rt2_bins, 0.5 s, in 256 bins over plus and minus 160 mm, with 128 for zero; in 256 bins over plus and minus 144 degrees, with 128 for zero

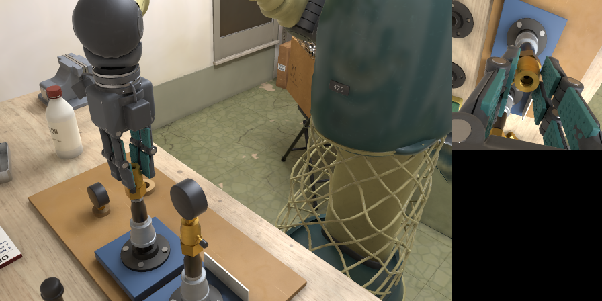R 842 39 232, 0 0 -100, -100 -7 0, 26. Base. Camera 1080 528 620, -55 -62 -56, -74 67 0

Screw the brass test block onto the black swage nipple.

0 128 128 128 128 128 75 255 128 128 128
